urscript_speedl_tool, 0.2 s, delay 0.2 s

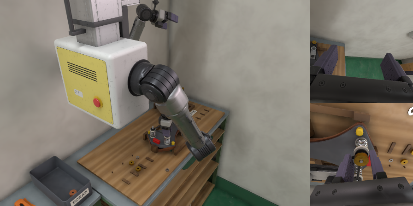R 61 821 1066, 0 100 0, -32 0 -95, 36. L 85 281 1381, 84 39 39, 54 -49 -68, 94. Base. Camera 972, -1 51 86, 100 1 0

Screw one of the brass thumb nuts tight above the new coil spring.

speedl(in_tool([0.000, 0.001, -0.002, 0.00, 0.01, -2.04]), a=5) # right
rq_move(158) # right
speedl(in_tool([0.000, 0.000, 0.000, 0.00, 0.00, 0.00]), a=5) # left
rq_move(0) # left
set_base([0.000, 0.000, 0.00])
